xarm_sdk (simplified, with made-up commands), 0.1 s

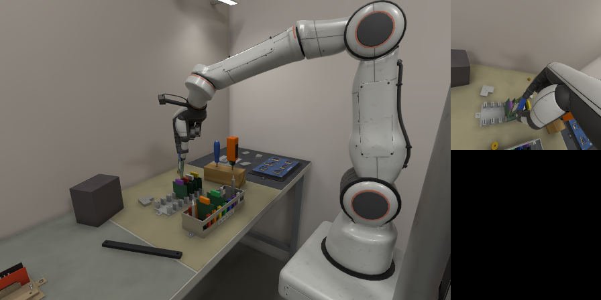R 642 105 225, 10 5 -99, 91 -42 6, 18, tips 21 39 177, 22 92 178, 9 64 89, -15 61 79, -31 59 72. Base. Camera -31 611 494, 64 -71 -30, -74 -67 -1
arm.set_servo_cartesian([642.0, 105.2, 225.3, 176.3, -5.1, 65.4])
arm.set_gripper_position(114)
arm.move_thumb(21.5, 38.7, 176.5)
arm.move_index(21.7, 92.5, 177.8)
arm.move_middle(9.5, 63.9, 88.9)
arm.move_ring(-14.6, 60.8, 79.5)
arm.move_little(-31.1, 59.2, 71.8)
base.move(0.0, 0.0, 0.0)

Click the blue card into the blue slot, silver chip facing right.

arm.set_servo_cartesian([623.1, 96.8, 224.8, 176.0, -8.0, 48.4])
arm.set_gripper_position(17)
arm.move_thumb(22.5, 53.7, 173.2)
arm.move_index(23.5, 78.3, 173.5)
arm.move_middle(9.5, 64.0, 88.8)
arm.move_ring(-15.0, 61.3, 79.1)
arm.move_little(-30.4, 59.1, 71.7)
base.move(0.0, 0.2, 0.0)
